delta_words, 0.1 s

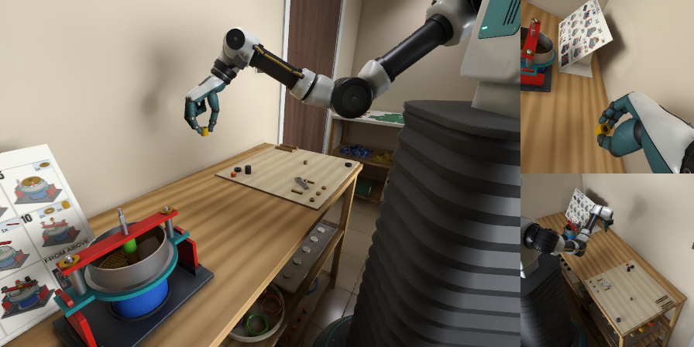R -153 172 680, 1 100 0, -95 1 -32, 14, tips 15 31 124, 25 60 125, 6 60 125, -10 43 56, -22 42 51. Base. Camera 425, 1 41 91, 100 -2 0

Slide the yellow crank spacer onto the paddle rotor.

R right 2 up 1 away 1 tipaway 0 close 13t501508498i499495498m500496499r500500500l500500500 B501500510
